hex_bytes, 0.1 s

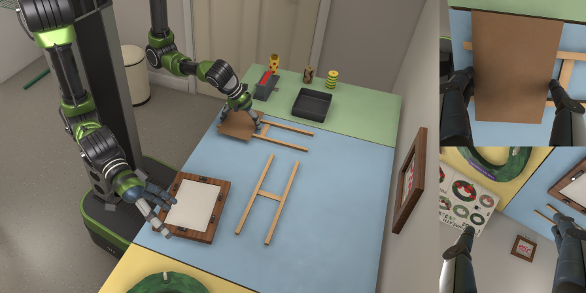R -124 749 538, 70 66 -27, -8 44 89, 126, tips 0 -75 146, 12 74 146, -12 74 147. L 78 941 1109, 7 98 17, 92 0 -39, 123, tips 0 71 146, 12 -70 147, -12 -70 147. Base. Camera 1722, 0 69 72, 100 0 0

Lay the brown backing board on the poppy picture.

80080080080080080000080080080080080080080080080073D8117767F07CF7DF23E800800800800800800800800800800800800
